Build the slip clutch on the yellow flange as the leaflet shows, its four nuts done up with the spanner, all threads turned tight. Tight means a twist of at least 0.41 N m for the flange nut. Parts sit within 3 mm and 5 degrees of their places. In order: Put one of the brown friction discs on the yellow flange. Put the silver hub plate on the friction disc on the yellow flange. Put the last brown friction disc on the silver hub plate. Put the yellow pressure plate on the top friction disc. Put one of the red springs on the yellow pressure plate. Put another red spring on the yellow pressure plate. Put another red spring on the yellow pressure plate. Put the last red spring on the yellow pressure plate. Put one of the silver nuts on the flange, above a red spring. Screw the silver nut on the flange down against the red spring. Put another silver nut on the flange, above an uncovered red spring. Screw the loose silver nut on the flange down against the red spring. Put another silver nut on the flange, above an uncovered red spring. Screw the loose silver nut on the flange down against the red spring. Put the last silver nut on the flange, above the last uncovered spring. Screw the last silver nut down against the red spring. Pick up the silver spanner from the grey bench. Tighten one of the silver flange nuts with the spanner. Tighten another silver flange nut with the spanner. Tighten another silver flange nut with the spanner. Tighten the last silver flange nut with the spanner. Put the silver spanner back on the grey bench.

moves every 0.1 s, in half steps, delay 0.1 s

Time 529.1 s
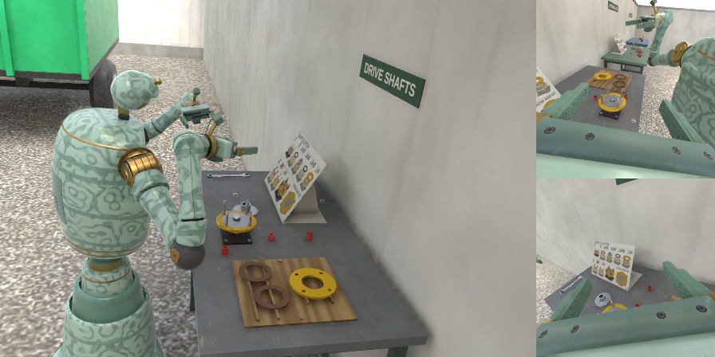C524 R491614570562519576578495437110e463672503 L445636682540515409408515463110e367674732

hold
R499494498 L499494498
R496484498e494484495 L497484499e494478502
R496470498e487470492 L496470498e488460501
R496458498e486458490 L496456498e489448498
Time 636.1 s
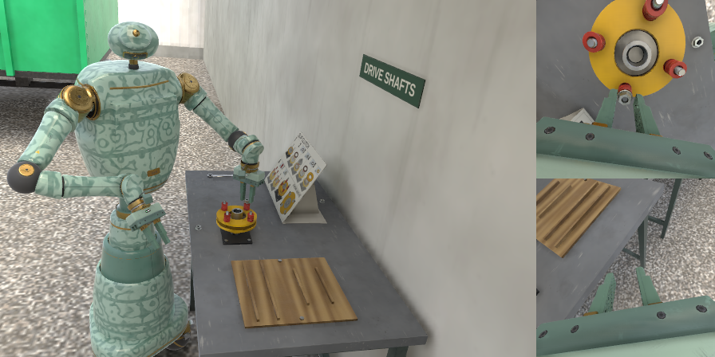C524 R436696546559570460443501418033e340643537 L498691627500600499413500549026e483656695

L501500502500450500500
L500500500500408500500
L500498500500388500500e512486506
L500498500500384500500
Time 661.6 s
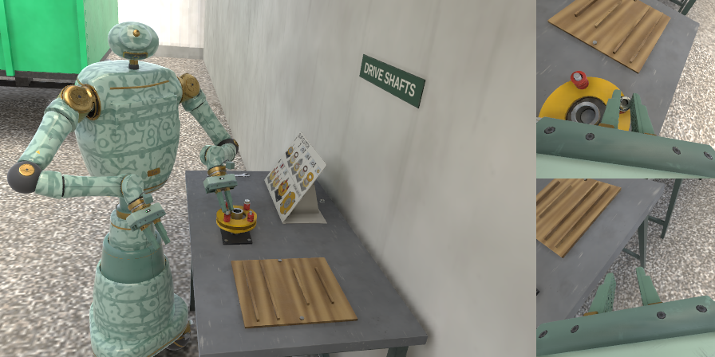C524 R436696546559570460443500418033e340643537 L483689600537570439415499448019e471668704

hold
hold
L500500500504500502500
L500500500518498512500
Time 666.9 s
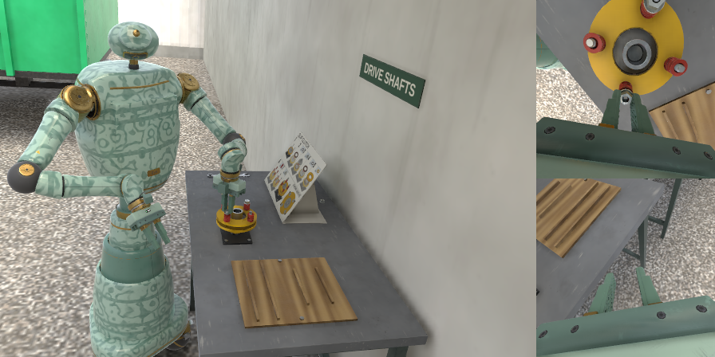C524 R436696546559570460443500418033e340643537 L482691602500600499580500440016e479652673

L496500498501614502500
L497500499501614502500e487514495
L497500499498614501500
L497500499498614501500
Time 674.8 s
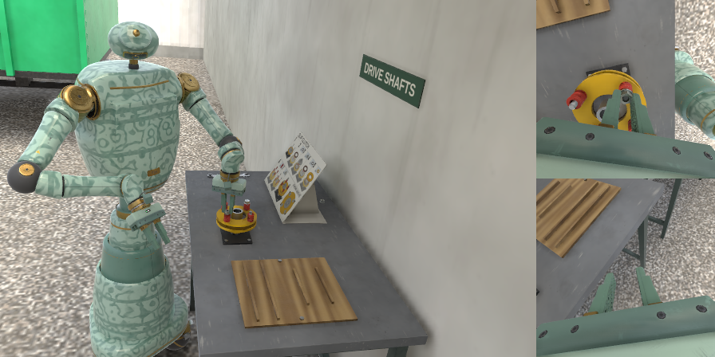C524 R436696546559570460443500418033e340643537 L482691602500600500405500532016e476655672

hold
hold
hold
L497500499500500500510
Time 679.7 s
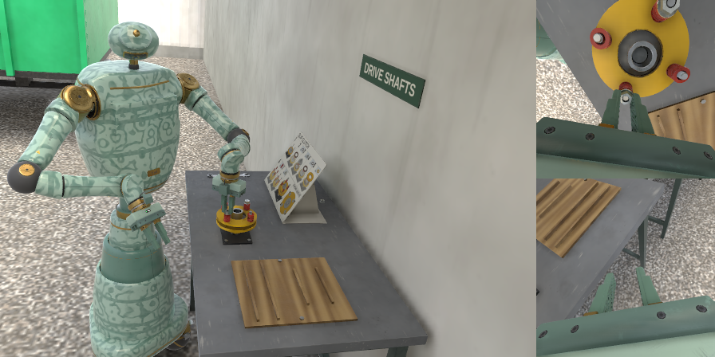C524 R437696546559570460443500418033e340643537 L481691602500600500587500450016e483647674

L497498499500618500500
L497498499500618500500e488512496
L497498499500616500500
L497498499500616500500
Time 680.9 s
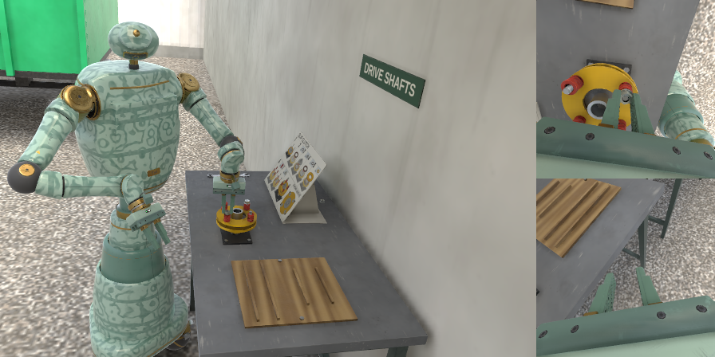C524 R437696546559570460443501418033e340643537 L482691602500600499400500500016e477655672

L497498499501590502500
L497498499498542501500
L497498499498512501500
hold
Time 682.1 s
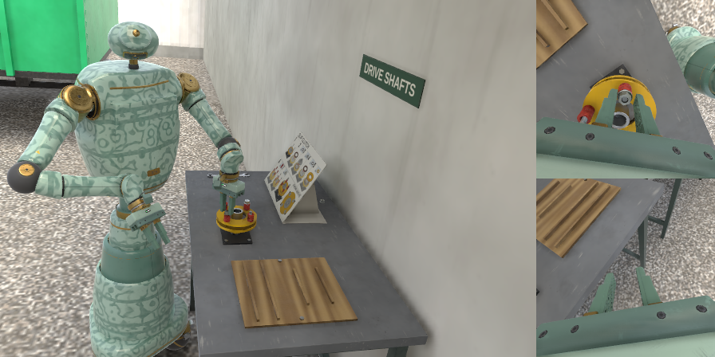C524 R436696546559570460443501418033e340643537 L481691601500600499415500553026e475656671

L499500503500390500500e508494504
L500498500500388500500
L500498500500388500500
L500498500500388500500
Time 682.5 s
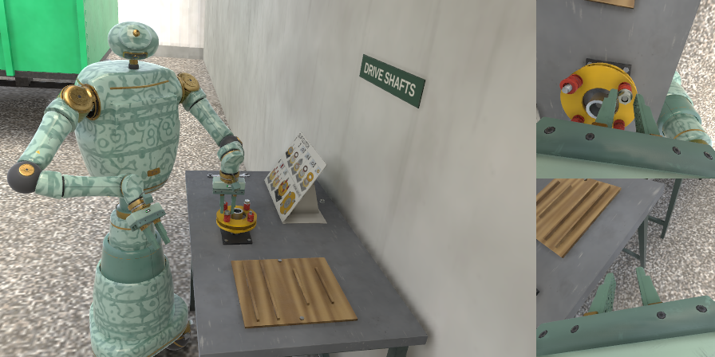C524 R436696546559570460443501418033e340643537 L481691601500600500403500477026e477654672

L498500501500390500500e507496503
L501500502499388498500
L498500501500388500500
L500498500500388500500
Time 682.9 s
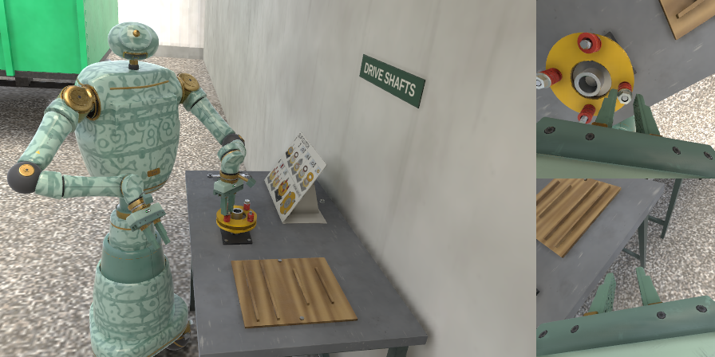C524 R436696546559570460443501418033e340643537 L481691602500600499452499412026e479652673

L500498500500390500500e506492501
L500498500500390500500
L498500501500388500500
L499500503500388500500
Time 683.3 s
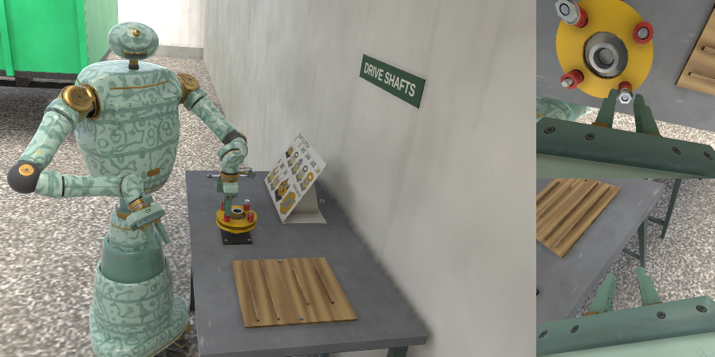C524 R436696546559570460443501418033e340643537 L481691601499600499533499406026e481650673

L500498500500390500500e506492501
L500498500500388500500
L498500501500388500500
L498500501500388500500
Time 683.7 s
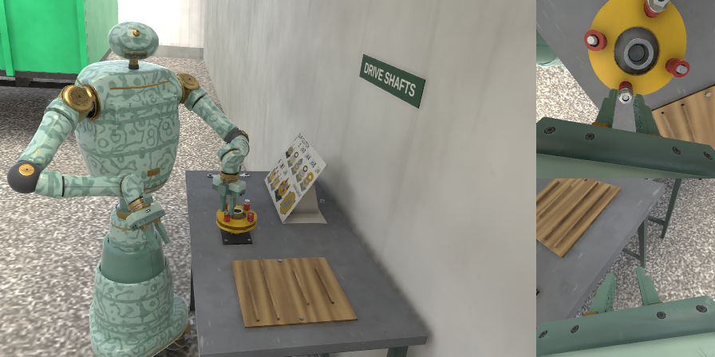C524 R436696546559570460443501418033e340643537 L481691601500600499592500461026e483648674

L500498500500390500500e506490501
L501498502500414500500
L500498500500458500500
L500500500500488500487
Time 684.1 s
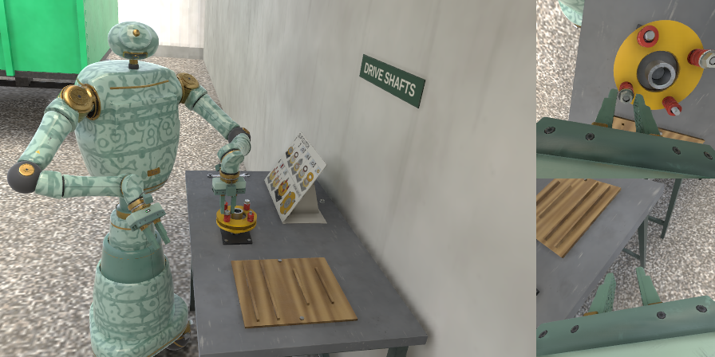C524 R436696546559570460443501418033e340643537 L481691602500600499593500536026e485645674

hold
hold
hold
L498498501500526500500
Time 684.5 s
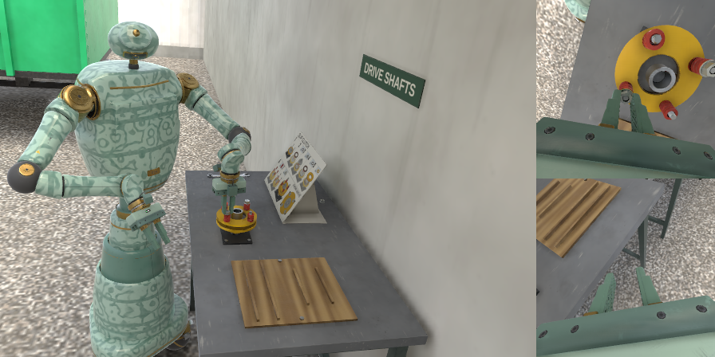C524 R436696546559570460443501418033e340643537 L481691602500600500591500541016e485645674

L498498501500570500500
L498498501500602500500
L498498501500610500500e489516498
L498498501501612502500
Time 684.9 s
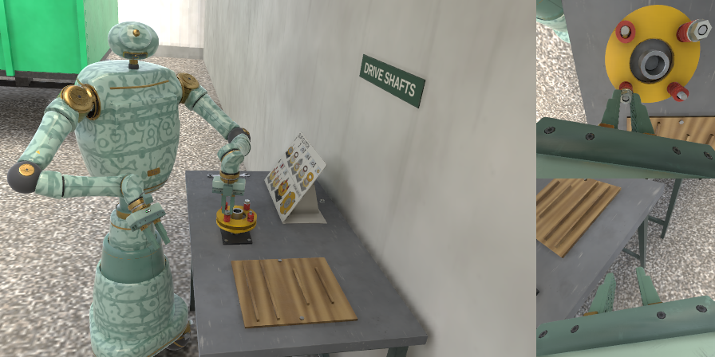C524 R436696546559570460443501418033e340643537 L481691602500600499599500487016e484646674

L498498501501610502500
L498500501500610500500
L498500501498610501500e490514500
L500500500498612501500
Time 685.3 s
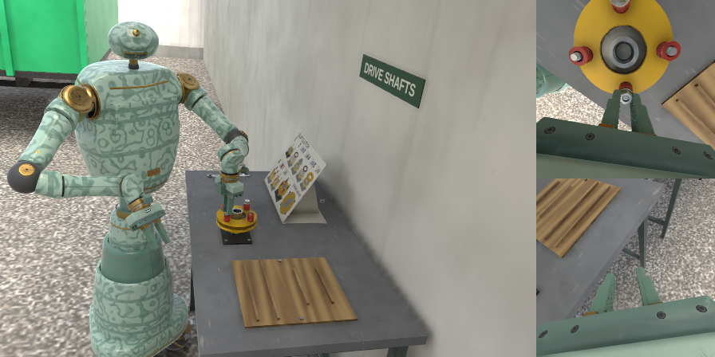C524 R436696546559570460443501418033e340643537 L481691602500600500557500418016e482648673

L500500500500612500500
L500500500500612500500e491512497
L499500498500612500500
L499500498500612500500
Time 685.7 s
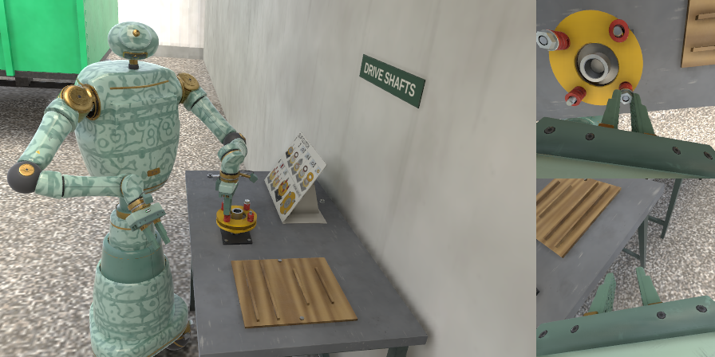C524 R436696546559570460443501418033e340643537 L481691602499600500476500403016e480651673

L499500498498610501500e489512498
L499500498498612501500
L499500498500612500500
L499500498500612500500e488512496
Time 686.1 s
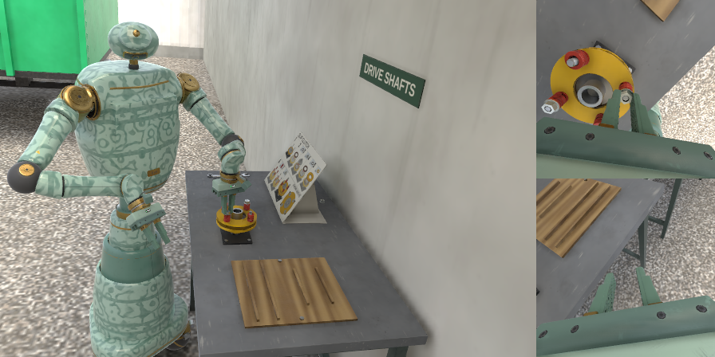C524 R436696546559570460443500418033e340643537 L481692602500600500412499453016e478653673

L499500498498610501500
L498500497498612501500
L498498497498612501500e488510496
L496498498498586501500
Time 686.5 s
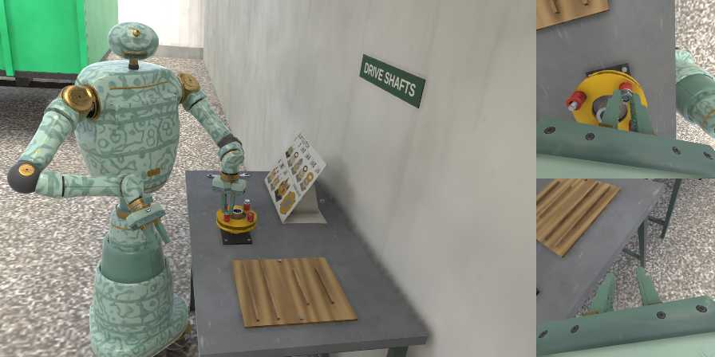C524 R436696546559570460443500418033e340643537 L482692602500600500406500533016e476655672

L496498498500542500500
hold
hold
L496498498498500501510
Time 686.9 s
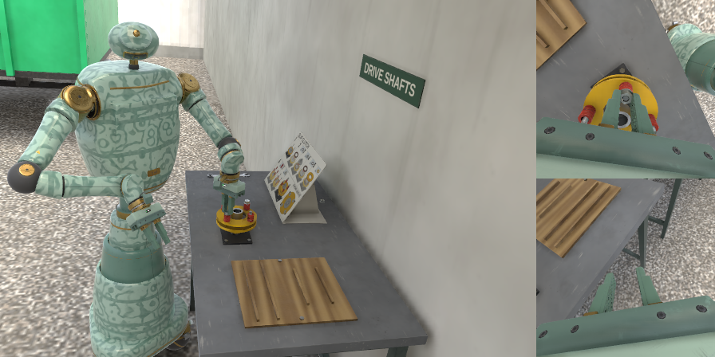C524 R437696546559570460443500418033e340643537 L482692602500600500419500559016e475656672

hold
hold
hold
L501500502500492500500
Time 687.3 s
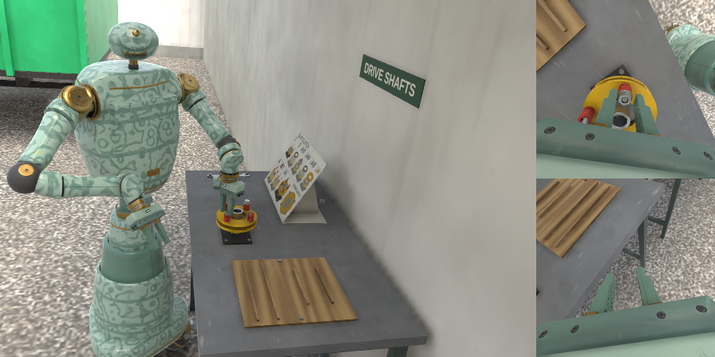C524 R436696546559570460443501418033e340643537 L481691601500600499419500559026e475656672

L501500502500452500500
L500500500500412500500
L500500500500392500500e506494501
L498498501500388500500
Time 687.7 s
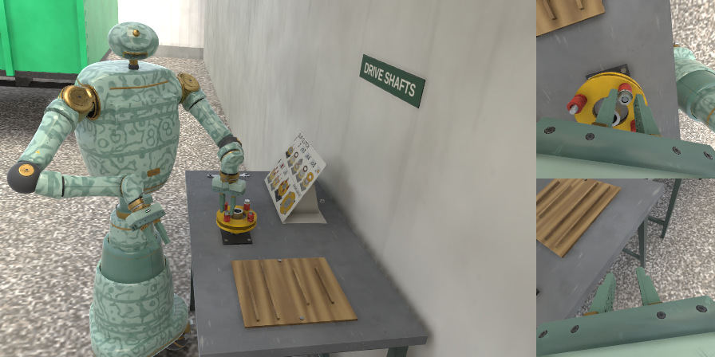C524 R436696546559570460443501418033e340643537 L481692601500600499402500519026e476655672

L498498501500388500500
L500498500500388500500
L500500500500388500500e506494501
L501500502500390500500
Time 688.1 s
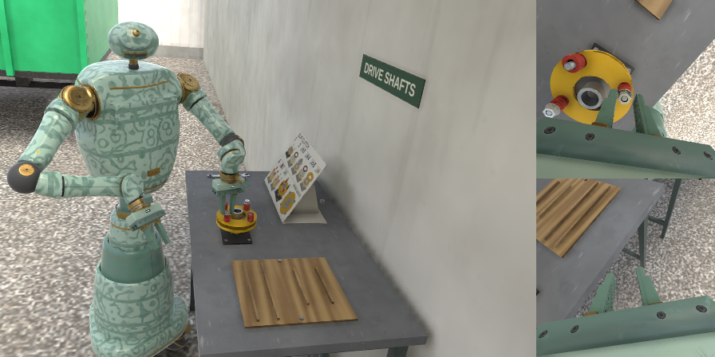C524 R436696546559570460443501418033e340643537 L481692601499600499421499439026e478653673

L498498501500390500500
L498498501500390500500
L500500500500390500500e506492501
L501500502502388499500
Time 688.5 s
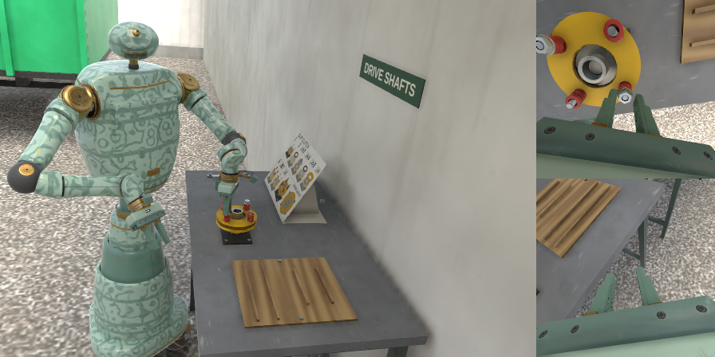C524 R436696546559570460443501418033e340643537 L481692602499600499491499400026e480651673

L500498500500388500500
L500498500500388500500
L498500501500388500500e506494501
L498498501500390500500
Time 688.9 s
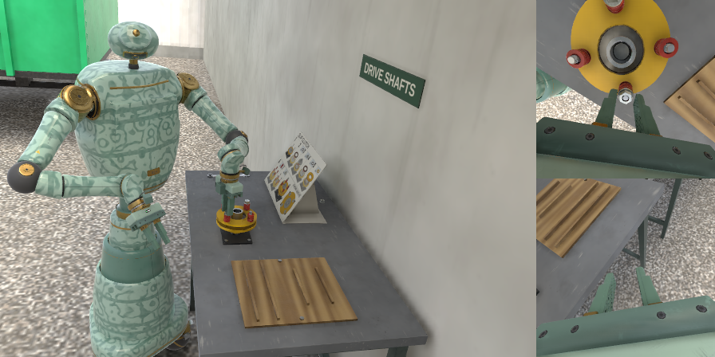C524 R436696546559570460443501418033e340643537 L481692601500600499569500427026e482649674

L498500501500388500500
L500498500500388500500
L501500502500390500500e506492501
L501498502500398500500
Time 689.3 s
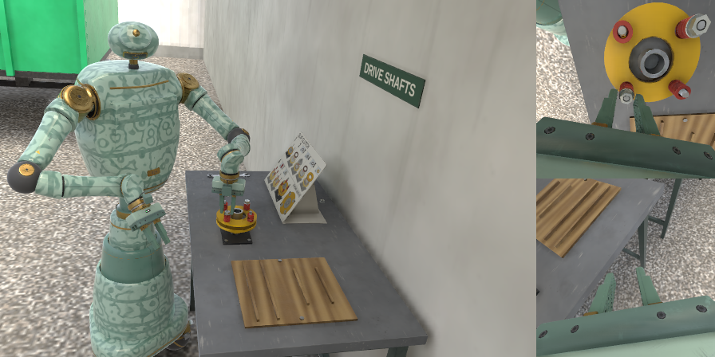C524 R436696546559570460443501418033e340643537 L481691601500600499600500502026e484646674

L498500501500436500500
L500500500500476500487
L500498500
hold
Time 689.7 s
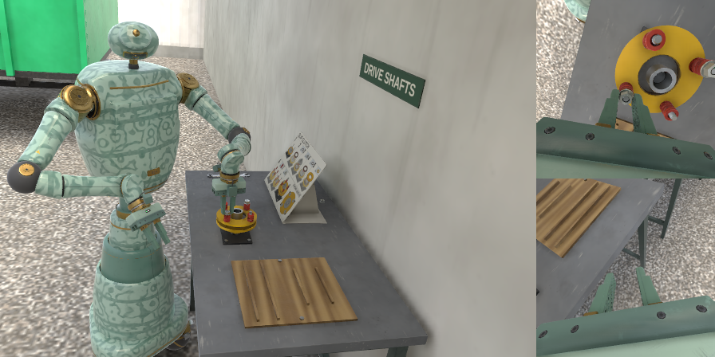C524 R436696546559570460443501418033e340643537 L481692602500600500591500541016e485645674

hold
L497498499500508500500
L497498499500546500500
L497498499500588500500
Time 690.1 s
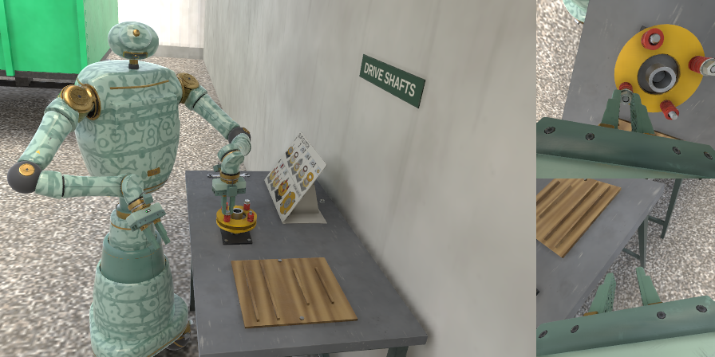C524 R437696546559570460443501418033e340643537 L481692602500600500594500535016e484645674

L497498499500608500500e490514500
L497498499500612500500
L497498499501612502500
L497498499501610502500e492512498
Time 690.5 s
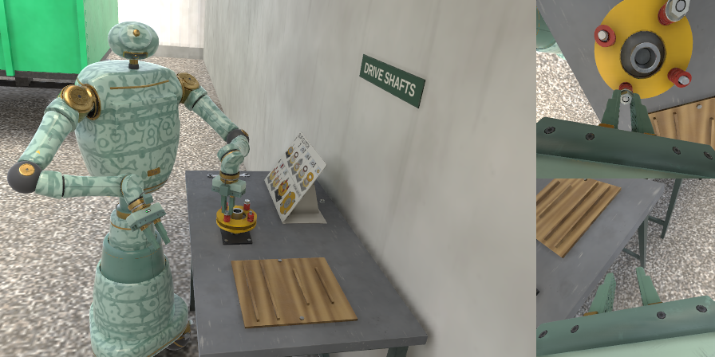C524 R437696546559570460443500418033e340643537 L481692602500600499591500458016e483647674

L497498499498610501500
L497498499498612501500
L497498499498610501500e489512498
L497498499500610500500
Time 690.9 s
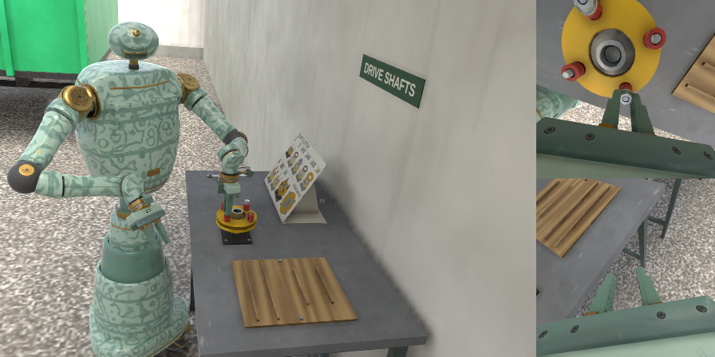C524 R437696546559570460443500418033e340643537 L481692602500600499530500405016e481650673

L497498499500610500500
L497498499500610500500e491510497
L497498499500610500500
L497498499499612503500
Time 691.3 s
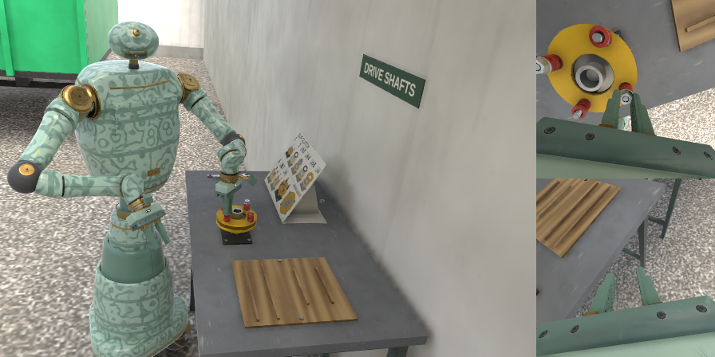C524 R437696546559570460443500418033e340643537 L481692602500600499450500413016e479652673

L497498499499612503500e489510495
L497498499500610500500
L497498499500610500500
L497498499498610501500e489510495
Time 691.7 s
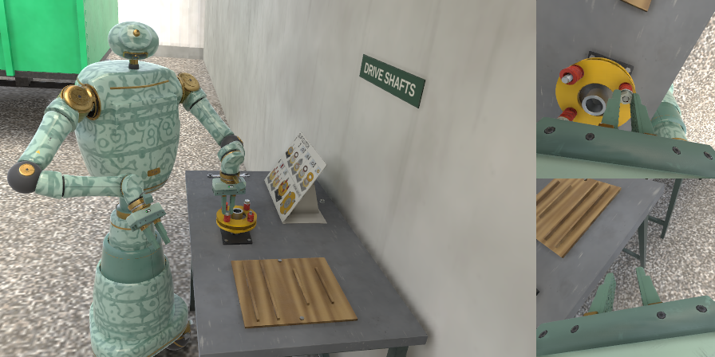C524 R437696546559570460443500418033e340643537 L482692602500600500402500479016e477654672

L497498499498610501500
L497498499500602500500
L497498499500564500500
L497498499500524500500
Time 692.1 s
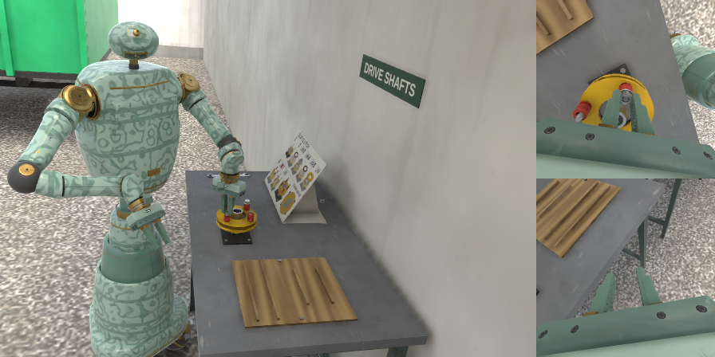C524 R437696546559570460443500418033e340643537 L482692602500600499414500552016e476655672

hold
hold
L497498499498498501509
hold
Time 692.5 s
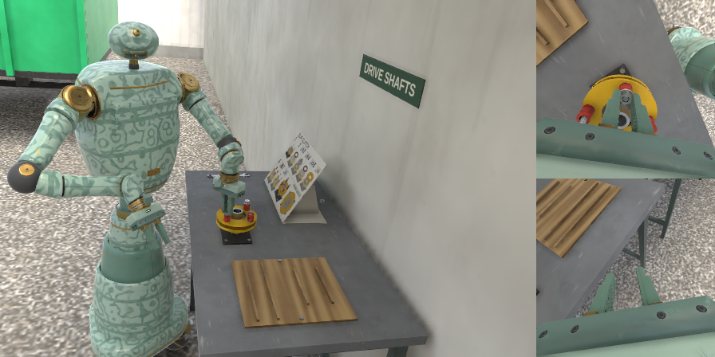C524 R437696546559570460443500418033e340643537 L482692602500600499417500556016e476656672

hold
hold
L501496502
L501478502500496500500
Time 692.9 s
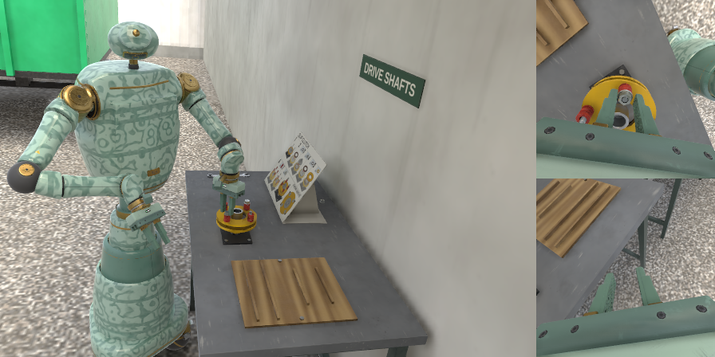C524 R436696546559570460443501418033e340643537 L481692602500600499417500555025e476656672

L502460506500490500500e517482500
L508458522497478502500
L515464543493466505500
L526470570493458505500
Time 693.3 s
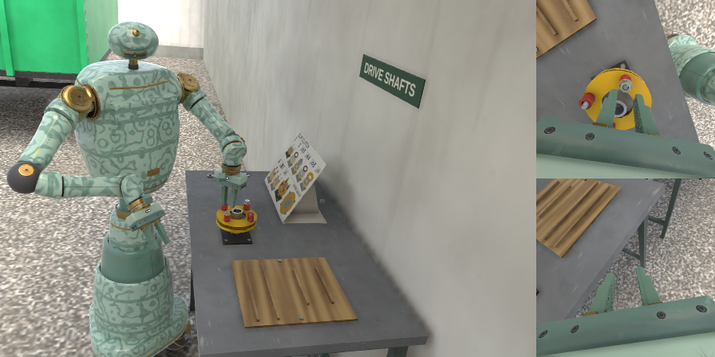C524 R436696545559570460443501418033e340643537 L482684605499600497411500545025e479653674

L535474593492452503512
L538476605491452504500
L536480609491456504500e519492623
L537482610492458503500e506490622
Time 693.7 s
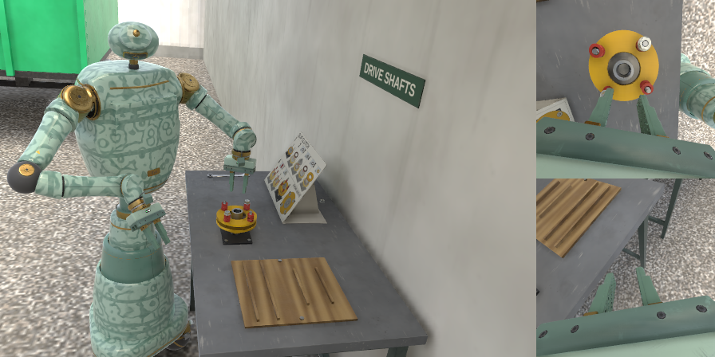C524 R436696546559570460443501418033e340643537 L490679625499599489401500513037e487650695

L538482612493458500500e497484623
L536482612493460500500e490476623
L536484612493460500500e481470625
L537486613494460499500e471460624
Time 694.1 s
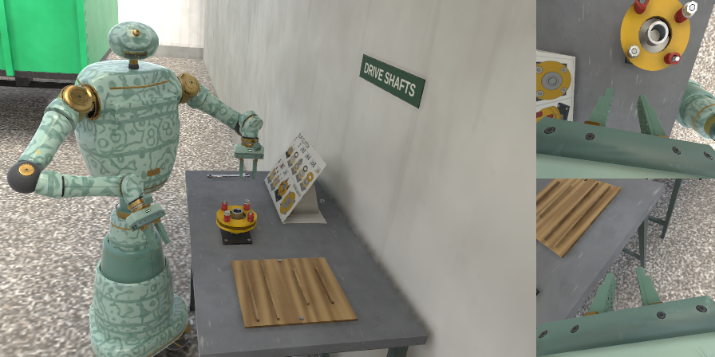C524 R436696546559570460443501418033e340643537 L497675648503599483402499482037e487647722

L537486613493460497500e464450620
L532486599493464497500e462444607
L527488586496468498500e466430589
L524490578496472498500e466420577
